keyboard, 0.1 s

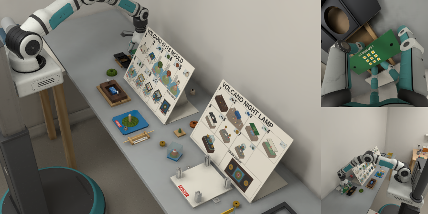R -99 1317 2040, 0 100 0, 87 0 50, 51, tips 0 -51 147, 85 -28 147, 14 20 147, -14 20 147, -86 -28 147. Base. Camera 2196, 0 64 77, 100 0 0

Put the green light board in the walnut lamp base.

> x15 thumb 0 4 0
